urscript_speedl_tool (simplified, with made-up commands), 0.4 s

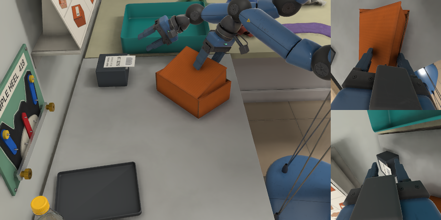R -102 719 1243, -87 50 1, 50 87 0, 48. L 116 711 1062, -45 89 -3, 71 37 60, 72. Base. Camera 826, -2 65 76, 100 3 0

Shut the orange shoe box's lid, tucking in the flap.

right: speedl(in_tool([-0.076, 0.001, 0.013, 0.00, 0.00, 0.00]), a=5)
right: rq_move(124)
left: speedl(in_tool([-0.008, 0.033, 0.025, 0.00, 0.01, -0.02]), a=5)
left: rq_move(22)
set_base([0.000, 0.000, 0.000])
